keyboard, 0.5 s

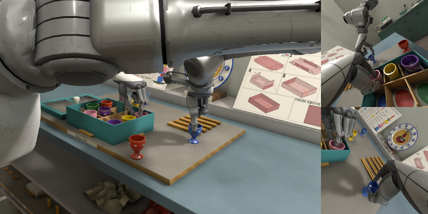R 122 276 744, 8 100 -2, 15 0 99, 21, tips 14 25 134, 16 76 135, 7 47 77, -11 43 69. L -61 272 817, 23 97 -10, -89 25 39, 3, tips 16 -37 133, 17 -65 136, 7 -48 77, -11 -43 71. Camera 349, 2 29 96, 100 -7 0

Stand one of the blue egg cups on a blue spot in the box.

R> r36 x15 thumb 0 3 0 index 0 -2 0 middle 0 0 -5 ring 0 1 -6 L> r39 w5 q1 z4 thumb 0 -2 0 middle 0 1 3
